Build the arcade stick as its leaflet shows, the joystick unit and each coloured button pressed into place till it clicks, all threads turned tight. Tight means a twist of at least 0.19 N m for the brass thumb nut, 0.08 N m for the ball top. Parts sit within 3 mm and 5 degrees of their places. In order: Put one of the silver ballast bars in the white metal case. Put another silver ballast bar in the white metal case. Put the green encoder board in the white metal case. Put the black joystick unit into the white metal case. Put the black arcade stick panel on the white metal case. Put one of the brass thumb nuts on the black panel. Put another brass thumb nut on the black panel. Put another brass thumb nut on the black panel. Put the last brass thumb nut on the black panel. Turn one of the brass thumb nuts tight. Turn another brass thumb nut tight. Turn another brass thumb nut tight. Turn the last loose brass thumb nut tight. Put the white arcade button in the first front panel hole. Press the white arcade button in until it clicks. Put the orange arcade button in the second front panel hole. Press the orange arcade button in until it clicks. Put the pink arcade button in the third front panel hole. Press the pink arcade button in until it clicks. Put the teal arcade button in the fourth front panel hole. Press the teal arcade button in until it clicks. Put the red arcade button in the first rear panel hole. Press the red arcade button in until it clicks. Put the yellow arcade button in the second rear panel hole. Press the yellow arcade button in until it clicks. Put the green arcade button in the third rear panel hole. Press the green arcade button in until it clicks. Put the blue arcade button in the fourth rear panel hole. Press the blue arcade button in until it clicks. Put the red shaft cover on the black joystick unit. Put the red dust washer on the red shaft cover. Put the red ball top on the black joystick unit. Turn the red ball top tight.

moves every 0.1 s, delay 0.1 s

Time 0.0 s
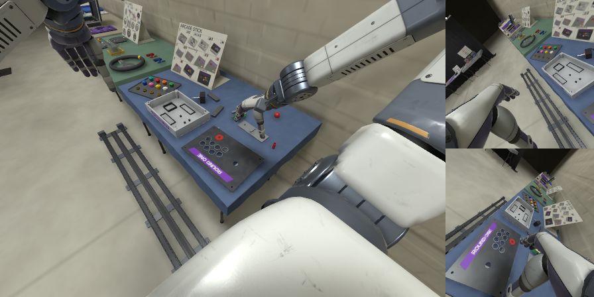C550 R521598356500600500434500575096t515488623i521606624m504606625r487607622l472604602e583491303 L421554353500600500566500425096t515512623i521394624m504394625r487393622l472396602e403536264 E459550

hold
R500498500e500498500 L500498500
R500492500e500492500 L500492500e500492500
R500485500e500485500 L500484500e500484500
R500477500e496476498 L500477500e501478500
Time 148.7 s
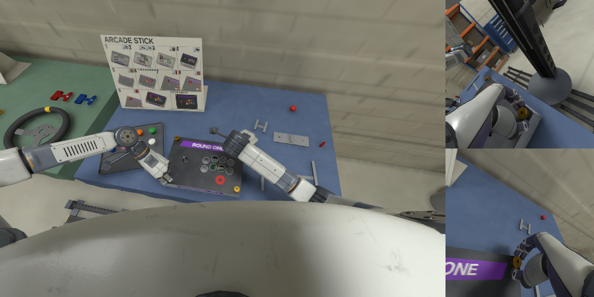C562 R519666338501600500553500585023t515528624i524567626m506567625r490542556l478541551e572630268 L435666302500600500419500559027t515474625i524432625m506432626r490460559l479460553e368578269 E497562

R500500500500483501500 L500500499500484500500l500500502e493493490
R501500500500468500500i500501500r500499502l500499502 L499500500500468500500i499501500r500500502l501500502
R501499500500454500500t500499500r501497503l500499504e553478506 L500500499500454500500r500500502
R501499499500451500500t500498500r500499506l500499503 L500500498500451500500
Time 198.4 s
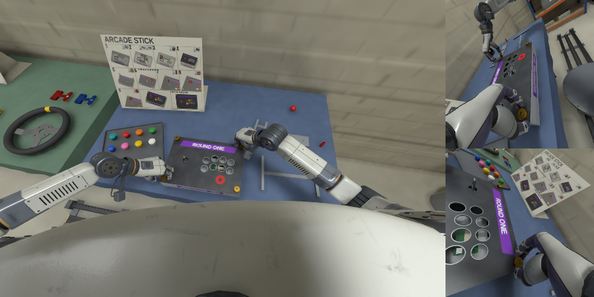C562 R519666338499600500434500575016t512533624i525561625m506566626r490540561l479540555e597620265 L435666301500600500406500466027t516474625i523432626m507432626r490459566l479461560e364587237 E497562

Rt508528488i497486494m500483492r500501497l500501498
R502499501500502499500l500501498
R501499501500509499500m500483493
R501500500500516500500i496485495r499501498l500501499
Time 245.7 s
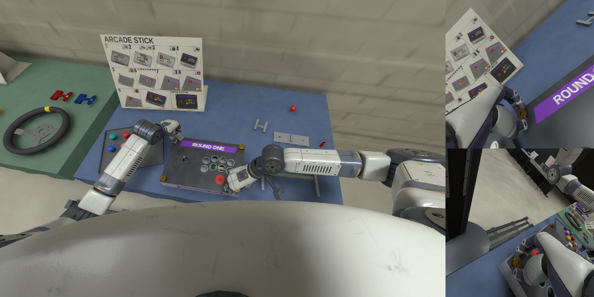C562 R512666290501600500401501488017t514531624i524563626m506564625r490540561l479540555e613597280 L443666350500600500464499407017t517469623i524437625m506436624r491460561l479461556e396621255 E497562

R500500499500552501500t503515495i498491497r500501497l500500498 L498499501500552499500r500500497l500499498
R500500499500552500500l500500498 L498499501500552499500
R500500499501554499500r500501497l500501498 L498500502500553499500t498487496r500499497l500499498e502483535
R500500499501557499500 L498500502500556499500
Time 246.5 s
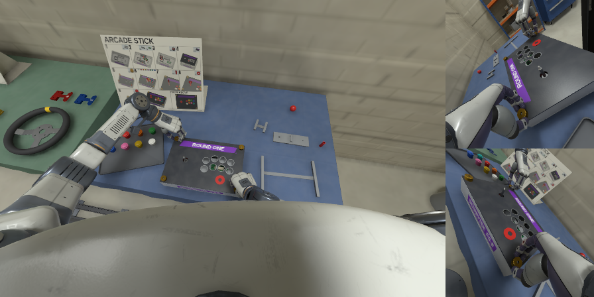C562 R511666290499600500474500597017t515531624i524563626m506564625r490542556l478541551e600622240 L442666350500600500403500522017t517469623i524437625m506436625r490459557l478459552e396607281 E497562

R500499499500532499500t500499500i500501500m500502500r500499500l500499501 L500499502500532500500t500501500i500499500m500499500r501501501l500501501
R500499499500507499500t500497500i500503500m500503500 L500499501500507500500t500502500i500499500m500498500
R500500500500482499500 L500500500499482500500
R500500500500460499500t500498500m500502500e548480533 L500500499499460500500
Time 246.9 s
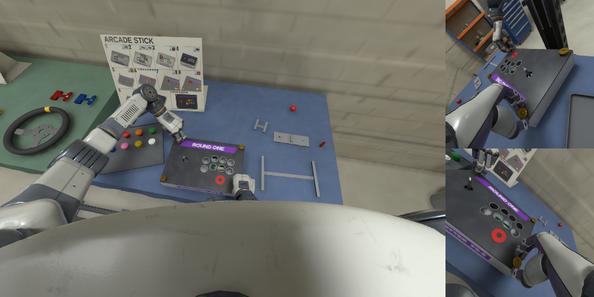C562 R512666289500600500499500600023t515529624i524566626m506567625r490541557l478540552e588628231 L442666351500600500411500545022t517470624i525434625m506433625r491460558l478460553e402604289 E497562

R501500500500448500500m500501500 L500500500500448500500
R501500500500442500500i500502500r500499502l501500502 L500500499500443500500i499501499
R501500500500441501500t500499500i500501500r500500504 L500500499500442500500
R501499500499442501500r500499503l501498503 L501500499501443500500e486516454
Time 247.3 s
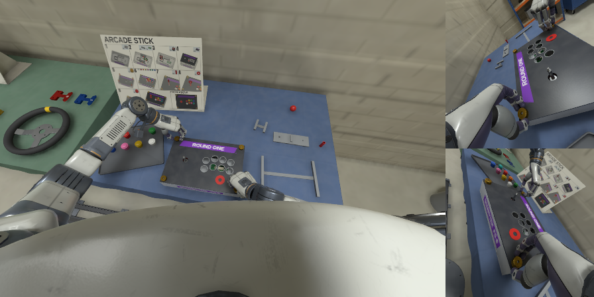C562 R512666289501600501430500571025t515528624i524568626m506568625r490540559l478540553e609615251 L442666350499600499404499471022t517471624i524434625m506433625r491460558l478460553e391609271 E497562

R501499501499444501500r499501504l501498503 L502499500501444500500e507529454
R501499502499445501500r500500504 L501499500501445500500i500501500e521534457
R501500502499446501500l500500502 L500500500501445500500
R500500502499447501500r500500502 L501500500501446500500
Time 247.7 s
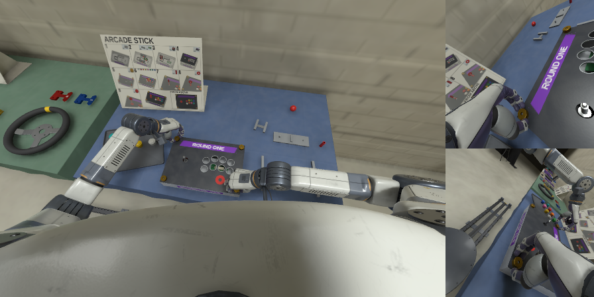C562 R512666290501600501400501502025t515527624i524567626m506568625r490541563l479538557e614599276 L442666350500600499452499413022t517471624i524435625m506433625r491460558l478460553e397621255 E497562

R499500502499447501500t500499501r500500502l500500502 L501500500501447501500
R499499502499445500500 L501500500500445501500t500499499
R499499501499442500500 L502500500500443501500
R498499500499448500500r500500501l500501501 L502500500500448501500e552514507
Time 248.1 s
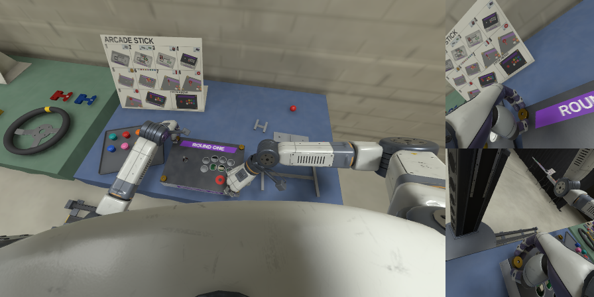C562 R512666290500600501419501441026t515526625i524567626m506568625r490541565l479538558e608594291 L442666350501600500516500401022t516472624i524435625m506433625r491460558l478460553e412630250 E497562

R498499500499459500500 L502500500500459501500e527503516
R499499500499474500500 L500500500500474502500e509499516
R499499500499488500500 L500500500499488501500
L501500500499497501500
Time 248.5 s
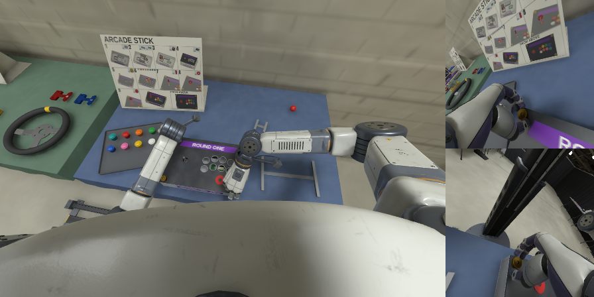C562 R512666290500600500458500409026t515526625i524567626m506568625r490541566l478539559e595593302 L443666350501600500562500421022t517471623i524435625m506433625r491460558l478460553e426633254 E497562

R500500500 Lt500499500
hold
hold
Le495498501
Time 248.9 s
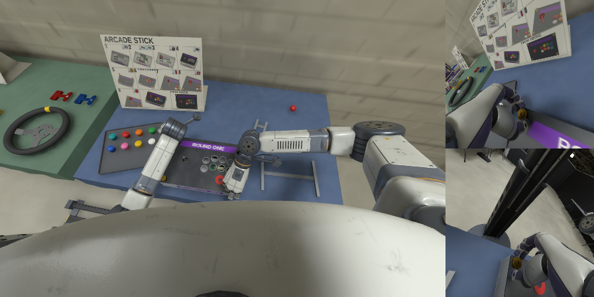C562 R512666290500600500458500409026t515526625i524567626m506568625r490541566l478539559e595593302 L443666350500600500562500421022t517471623i524435625m506433625r491460558l478460553e426633255 E497562

R500501500t500506500i500494500m500493500 L500501500t498504501i500503501m500505500r499500508l501501507
Rm500490500
Rt500506500i500494500m500495500 Li500504500m500505500
Rt500502499i499498499m500499499 Lt500494499i499503499m500503499
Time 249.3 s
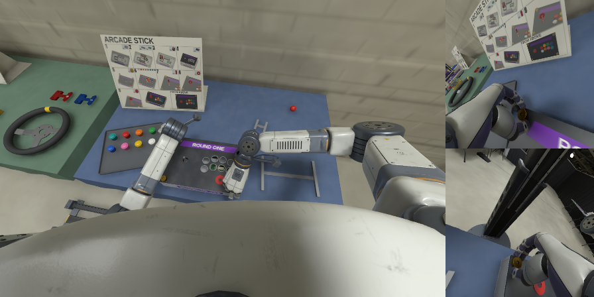C562 R512666290500600500458500409019t515529625i524563626m506563626r490541566l478539559e595594302 L443666350500600500562500421023t515474624i524437626m506436626r490460565l479461559e425632255 E497562

Rt501515496i498493498m500494497r500500499l500500499 Lt502482495i498508497m499508496r500500498l500500498
Rt502525491i498488496m499488495r500500497l501500497 Lt503472490i498512495m499513493r500500497
Rt502523492 L500500499t503473490i498513495m499513494l501500497
Rr500500497 Li498514495m500514494r500500497l501500497
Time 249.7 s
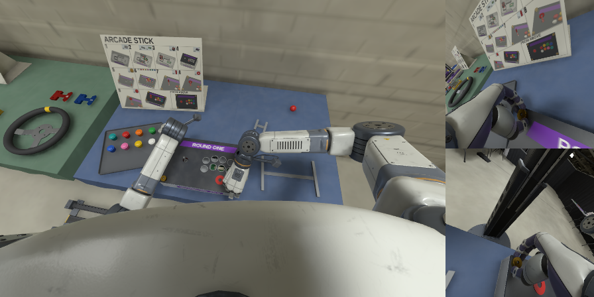C562 R512666290500600500458500409016t515532624i524562626m506563625r490541563l479539557e595594302 L443666350500600500562500421016t516469623i524439625m506437625r490460563l479461557e425632255 E497562

R500500500500503500500t502521492m500489495r500500497l501500498 L500499499500503500500r500500497
R500500500500515500500l500500498 L499500499500516500500t502474490l500500498e479496496
R500499499500529500500r500500497l500500498 L499500499500529500500r500500497l500500498
R500499499501536500500r500500497l500500498 L499500499500536500500
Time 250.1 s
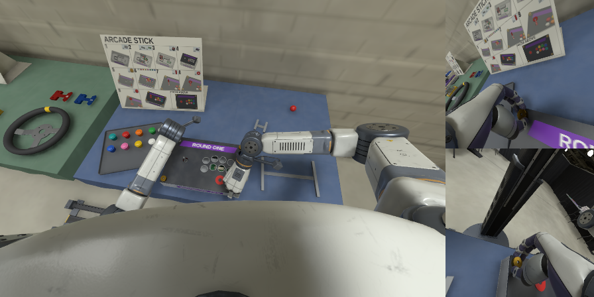C562 R512666290500600500447500415016t515532624i525562626m506563625r490540561l479539555e596594301 L443666350500600500550500414016t516469623i524439625m507437625r490460560l479461555e422632254 E497562

R500499499500534500500t503524491i497487496m500488495l500501498 L499500499500534499500t501474490r500499497l500499498
R500499500500521500500t504527489i497486495m500486494r499501498l500501498 L499499499500522499500
Rt505530487i497485494m499485493r499501498
Rt505527490i497487495m499486494l500501499 Lr500499499l500499499
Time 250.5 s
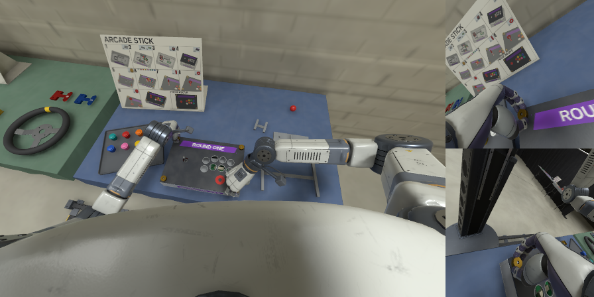C562 R512666290500600500419500442015t514532624i524562626m506563625r490541558l479540552e606594293 L443666350500600500514500401016t517469623i524439625m507437625r490459557l479460552e407627252 E497562

Rt504521493i498490496m499489495r500501498l500501499
Rt505524491i497487496m500487495 L499500500
R500500500500513500500t505528489i497485495m500486494r500502499l500501499 L499500500500512500500t500475490r499499499l500499499
R501500499500532500500t504521492i498489496m500489495 L499500500500532500500
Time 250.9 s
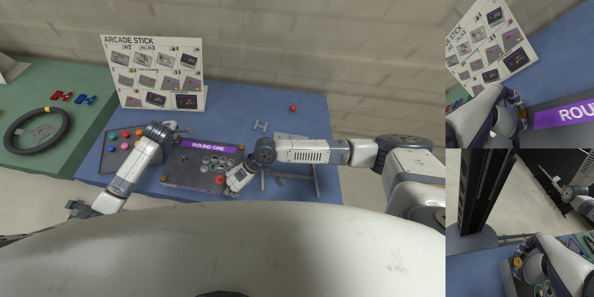C562 R512666290500600500418500442016t515532624i524562626m506563625r490542556l478541551e606594293 L443666350500600500513500401016t516469623i524439625m507437625r490458557l478459552e407627252 E497562

R501499498500539500500t503521493 L498500500500539500500
R500499499500525500500t504524491i498487495m500488494 L498499501501525500500
Rt506526489i497487495m499485493
Rt508529488i497486495m499484493
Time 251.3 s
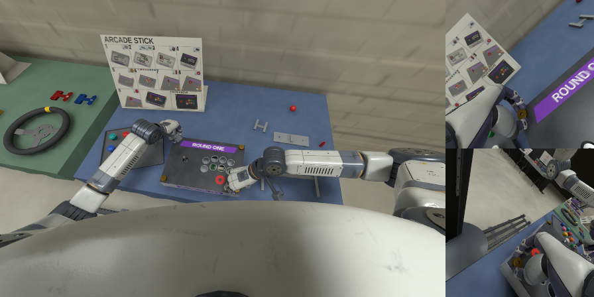C562 R512666290500600499402500479015t512532624i525561625m506564625r490543556l478542551e612595284 L443666350500600500474500404016t516469623i524439625m507437625r490458556l478458551e396620255 E497562

hold
R500499500
Rt508529488
R500499500500503500500 L499500501500508500500
R500499500500510500500 L499500501499527500500
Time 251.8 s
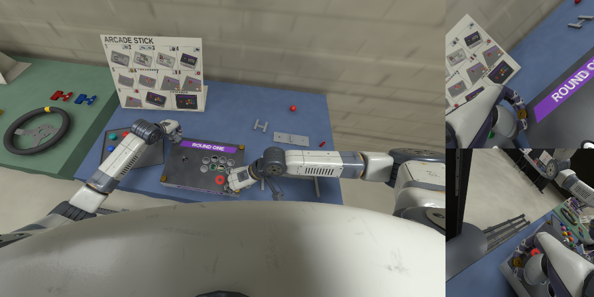C562 R512666290500600500402500479015t512532624i525561625m506564625r490543556l478542551e612595284 L443666350500600500473500404016t516469623i524439625m507437625r490458556l478458551e395620255 E497562

R500499500500517500500 L499500501500539500500
R500499500500520500500 L498499501500529499500
R500499500501519500500t509529488 L499499501501512499500t499474490r500499500
R500499500501512500500
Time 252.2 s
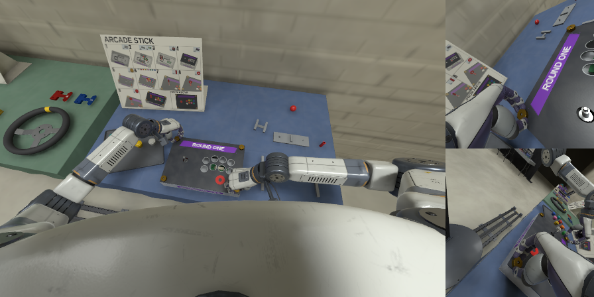C562 R512666290500600500400500501015t512532624i525561625m506564625r490543556l478542551e614597279 L443666350500600500438500422016t516469624i524439625m507437625r490458556l478458551e388613260 E497562

hold
Rt511529487i496486494m499483492 L499499501500500500500
R501499501500501500500
hold
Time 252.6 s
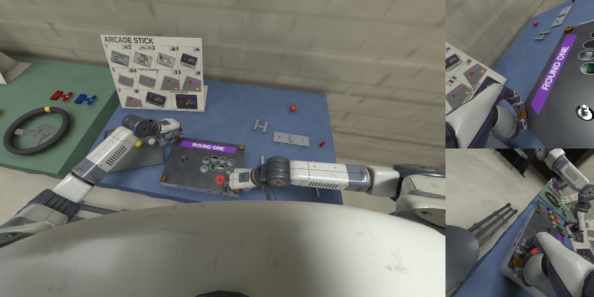C562 R512666290500600500400500508015t512532624i524561625m506564625r490543556l478542551e615599275 L443666350500600500437500422016t515469624i524439625m507437625r490457556l478458551e388612260 E497562

hold
R500499501500504500500t512529488i497484494 L499500501500512500500
R500499501500509500500 L499500501500532500500e493482523
R500499501500512500500 L499500502500539500500
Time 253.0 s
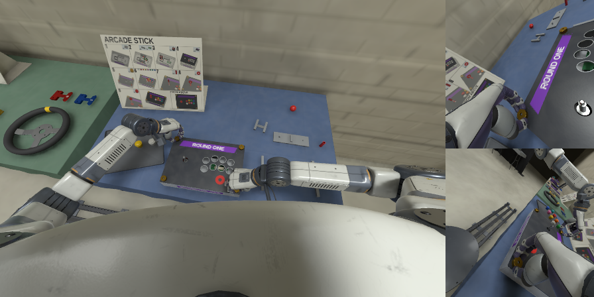C562 R512666290499600500401499511015t512532624i524562625m505564625r490543556l478542551e615599275 L443666350500600500429500429016t515469624i524439625m507437625r490457556l478458551e387612261 E497562

R500499501500514499500 L499499502500525500500
R500499501500513500500 L500499502500509500500
R500499501500509500500
hold
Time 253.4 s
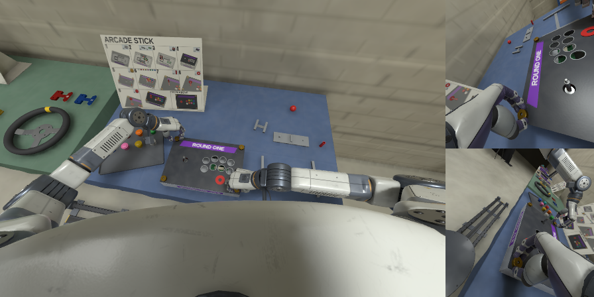C562 R512666290500600500404500528015t512532624i524561625m505564625r490543556l478542551e615603269 L443666350500600500412500453016t516469624i524439625m507438625r490457556l478458551e387607269 E497562

hold
L500500501500509500500
L500500500500517500500
L500500500500521500500
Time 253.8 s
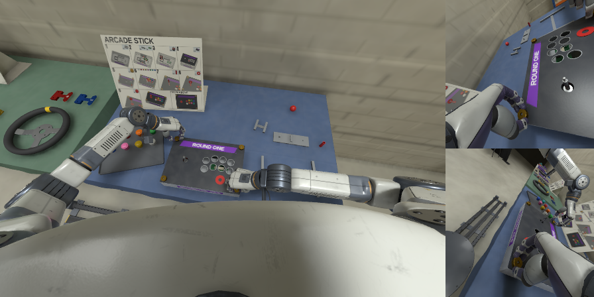C562 R512666290500600500404500529015t512532624i524562625m505563625r490543556l478542551e615603269 L443666350500600500407500463016t516469624i524439625m507438625r490457556l478458551e387607271 E497562

Rt513529487 L500500500500520500500
L500499499500513500500
L500499499500506500500
Lt498474489m499512495
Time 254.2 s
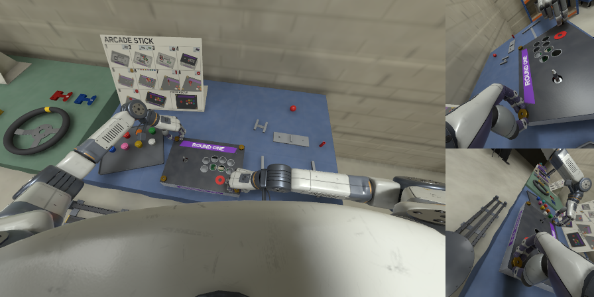C562 R512666290500600500404500529015t513532624i524562625m505563625r490543556l478542551e615603269 L442666350500600500402500481016t516469624i524438625m506439625r490457556l478458551e389606274 E497562

hold
hold
L500500500500506500500
L500500500500512500500
L500500500500515500500
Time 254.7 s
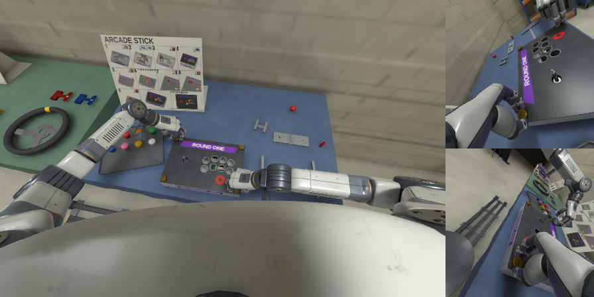C562 R512666290500600500404500529015t513532624i524562625m505563625r490543556l478542551e615603269 L442666350500600500401500484015t516469623i524438625m505439625r490457556l478458551e390606275 E497562

L500499500500514500500
Rt514530487i497483493m501485493 L500499499500510500500t497474490
hold
hold
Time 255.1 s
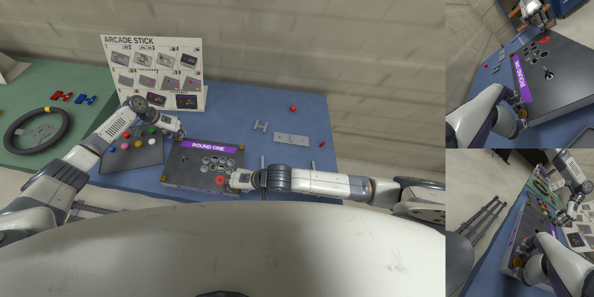C562 R512666290500600500404500529015t513532624i524562625m505563625r490543556l478542551e615603269 L442666350501600500400501501015t517469623i524438625m505439625r490457556l478458551e392605279 E497562

hold
L500500499500508501500t496474489m501511495
L500500499500515501500
L500499499499513500500
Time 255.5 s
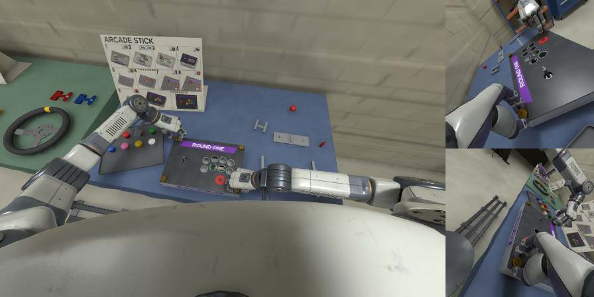C562 R512666290500600500404500529015t514532624i525562625m506563625r490543556l478542551e615603269 L442666350500600501400500508016t516469624i524438625m505439625r490457556l478458551e394605281 E497562

hold
Lt495474489i497516494
hold
hold
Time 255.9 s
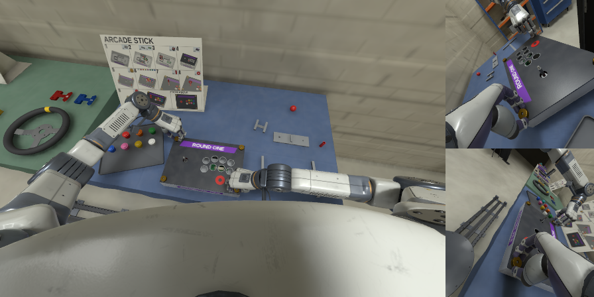C562 R512666290500600500404500529015t514532624i525562625m506563625r490543556l478542551e615603268 L442666350500600500401500516016t516469624i523437625m506439625r490457556l478458551e395604282 E497562

L500499499500500500500
hold
Rt513530487i495482493
Lt494474489m500510495
L500500499500500500500
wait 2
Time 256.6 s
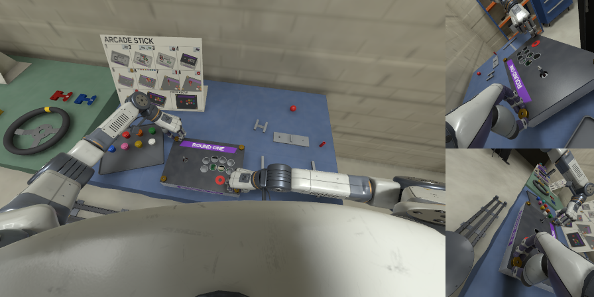C562 R512666290500600500404500529015t514532624i525562625m506563625r490543556l478542551e615603269 L442666350501600500401501515016t516469624i523437625m506439625r490457556l478458551e395604282 E497562

Rt506528488i497484494
R504500502t496509496i498491496m499489495 Lt495482493i499511496m500507497
Rt497489505i500499500m500499500 Lt498495498i500504499m500502499
Rt497483506i501504501m500504501 Lt500502500i500499500m500499500
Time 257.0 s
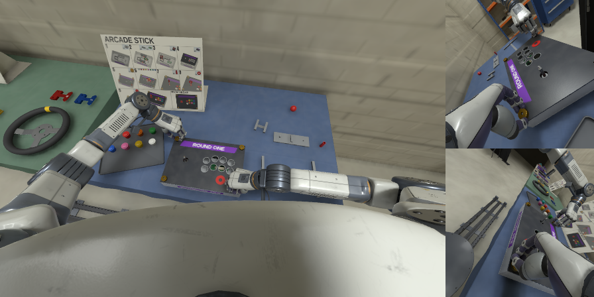C562 R511666289499600499404499529000t528552617i523558624m506560624r490543556l478542551e615603269 L443666350501600500401501514016t516469623i524437625m506439625r490457556l478458551e395605282 E497562

Rt497481506i501506501m500506501 Lt500504500i499497500m500497500
Rt497482505i500506500m500506500 Li499496500m500496500
hold
Rt498494501 Li500499500
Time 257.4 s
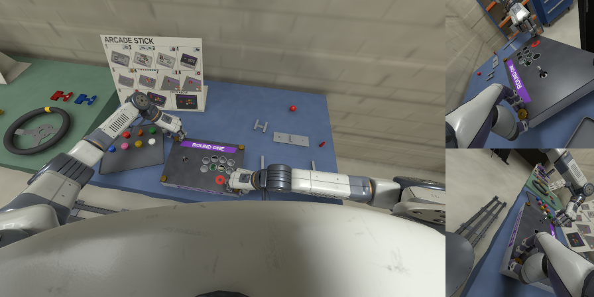C562 R512666290500600500404500529018t526533623i524565625m506568626r490543556l478542551e615603269 L442666350501600500401501515024t516473623i523433625m505435625r490457556l478458551e395605282 E497562

Rt499498500m500499500 L500499501m500499500r500502504l501502503
R500500500500498500500 L500499500500496500500t499501501m501499500r500501504l500501503
R500500500500489500500 L500500500500479501500r500502507l500501504
R500500500500483500500 L500501500500461501500l500501502
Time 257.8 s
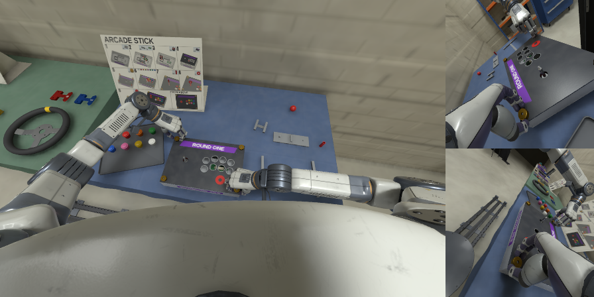C562 R512666290500600500404500527022t525530623i523566625m506567625r490543556l478542551e615602270 L442666351500600500401500510025t515474624i523433625m506433625r490459559l478459554e393605280 E497562

R500500500500487500500 L500500499500450500500r500500504l501502504
L500500499500447500500r500500502
R500500499500499500500 L501499499501448499500r500500502l501501503e494516462
Rt495498501r500498504l500498503 L502499499501453499500
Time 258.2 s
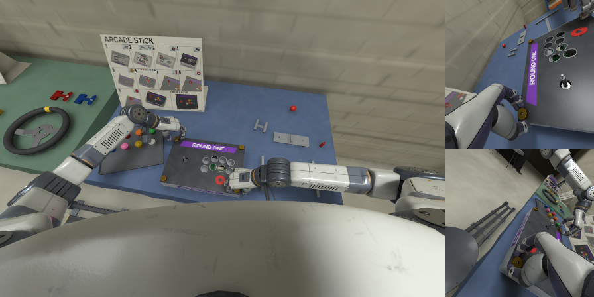C562 R512666290500600500401500512021t525530623i523566625m506567625r490543556l478542551e615600274 L442666350499600499416499446026t515474624i523433625m506433625r490459564l479461558e387609265 E497562

Rt493497501i500501500r500499504l500499503 L501499500501469500500r500500501l500500502
Rt492497501r500498507l501498506
hold
Rr500499504
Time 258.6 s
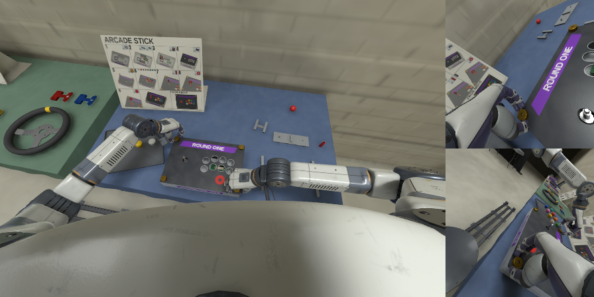C562 R512666290500600500401500512024t518527624i523567625m506567625r490541562l478540555e615600274 L442666350500600500441500419026t515474624i523433625m506433625r490459566l478461560e388613260 E497562

Rr500500502l500500502
Rt499499500r500500502l500500502
hold
L501500499
Rt499500500r500500501
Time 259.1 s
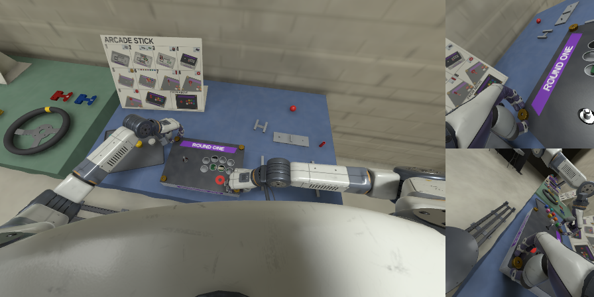C562 R512666290500600500401500512026t516526624i523567625m506567625r490541565l478540559e615600274 L443666350500600500441500420026t515474624i523433625m506433625r490459566l478461560e388613260 E497562

hold
hold
Rt500510500i500490500m500495500l501499501 Lt500495500i500505500m500505500
hold
Rt500505500i500495500m500497500 Lt500495500i500505500m500505500
